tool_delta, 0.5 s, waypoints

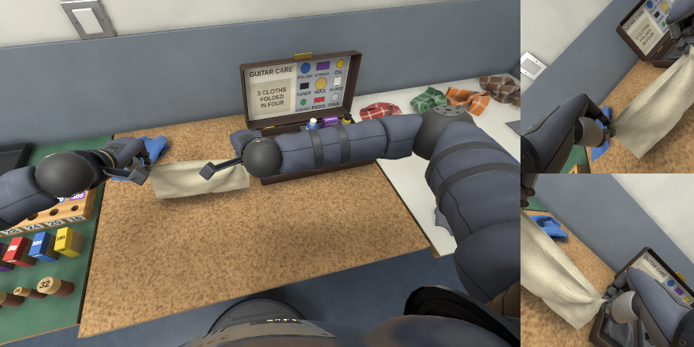R -51 490 393, -3 98 22, -33 -21 92, 0, tips 14 41 123, 17 52 124, 7 45 63, -10 43 56, -22 42 51. L -291 470 351, -2 98 21, -9 21 -97, 0, tips 16 -40 125, 16 -53 126, 6 -45 63, -10 -43 56, -22 -42 51. Base. Head -8 55. Camera 627, 0 82 58, 100 0 0

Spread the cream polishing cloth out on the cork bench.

R507456527498499500500t505527486i505474484m500500501r500500500l501499501 L509547530501500499500t503465482i507534480m500501501r500500500l500500500 E499500
